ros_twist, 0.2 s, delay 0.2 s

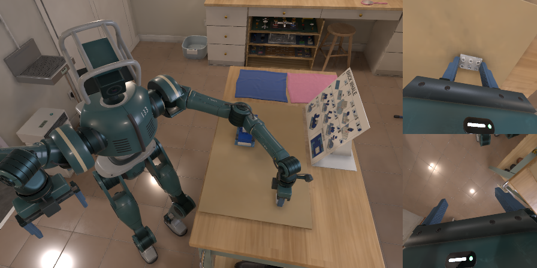R 339 -340 378, 0 0 -100, 0 100 0, 110. L 605 315 23, -1 1 -100, 58 -82 -1, 47. Base. Camera 854 -283 1008, -54 45 -71, 68 73 -5

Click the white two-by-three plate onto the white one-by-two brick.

right_twist: {linear: {x: 0.000, y: 0.000, z: 0.000}, angular: {x: 0.00, y: 0.00, z: 0.00}}
right_gripper: {position: 0.110}
left_twist: {linear: {x: -0.064, y: 0.033, z: 0.099}, angular: {x: 0.00, y: 0.00, z: 0.00}}
left_gripper: {position: 0.037}
cmd_vel: {linear: {x: 0.000, y: 0.000}, angular: {z: 0.00}}
